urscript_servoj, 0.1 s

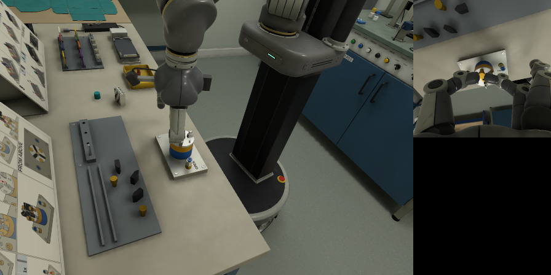R joints -35 35 -17 100 0 54 114, 579 205 938, 0 1 -100, -47 -88 -1, 8, tips 0 -17 158, 30 106 171, 0 14 160, -30 106 171. Torso joints 774. Base. Camera 841 601 1357, -51 -55 -66, -81 56 16
servoj([-0.6079, 0.6075, -0.3042, 1.7527, -0.0072, 0.9499, 1.9907])
rq_move(242)
set_thumb([0.000, -0.017, 0.158])
set_index([0.030, 0.106, 0.171])
set_middle([0.000, 0.014, 0.160])
set_ring([-0.030, 0.106, 0.171])
set_torso([0.774])
set_base([0.000, 0.000, 0.0000])

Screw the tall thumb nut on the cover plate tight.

servoj([-0.6959, 0.6316, -0.4189, 1.7478, 0.0749, 0.9717, 2.3817])
rq_move(255)
set_thumb([0.000, -0.013, 0.155])
set_index([0.030, 0.099, 0.174])
set_middle([0.000, 0.007, 0.157])
set_ring([-0.030, 0.100, 0.174])
set_base([0.000, 0.000, -0.0004])
